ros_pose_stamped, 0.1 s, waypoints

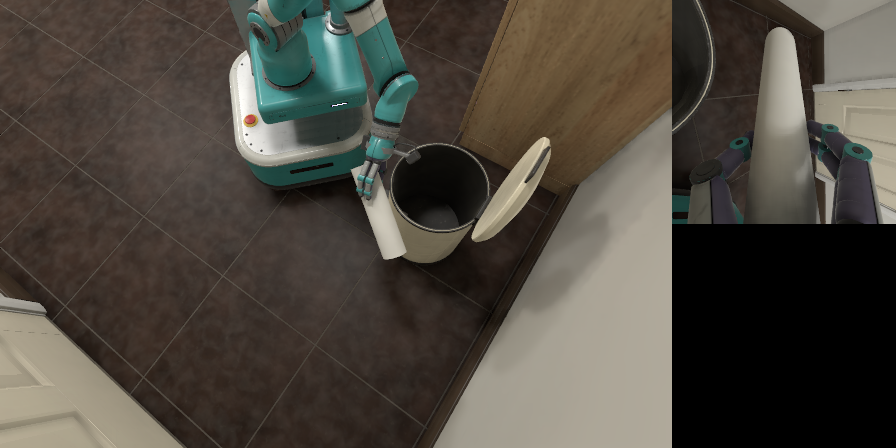R 472 140 440, 64 -36 -68, 47 -52 72, 45, tips 0 -33 122, 10 27 123, -10 25 122. Camera 825 66 1230, -34 -2 -94, 17 98 -8
pose: {position: {x: 0.4719, y: 0.1398, z: 0.4398}, orientation: {x: 0.836, y: 0.373, z: 0.241, w: 0.322}}
gripper: {position: 0.0447}
thumb: {thumb_x: 0.0000, thumb_y: -0.0329, thumb_z: 0.1219}
index: {index_x: 0.0097, index_y: 0.0272, index_z: 0.1227}
middle: {middle_x: -0.0097, middle_y: 0.0253, middle_z: 0.1224}

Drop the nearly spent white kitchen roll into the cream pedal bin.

pose: {position: {x: 0.4623, y: 0.1680, z: 0.4675}, orientation: {x: 0.802, y: 0.443, z: 0.236, w: 0.324}}
gripper: {position: 0.0300}
thumb: {thumb_x: 0.0000, thumb_y: -0.0212, thumb_z: 0.1200}
index: {index_x: 0.0097, index_y: 0.0182, index_z: 0.1208}
middle: {middle_x: -0.0097, middle_y: 0.0172, middle_z: 0.1208}
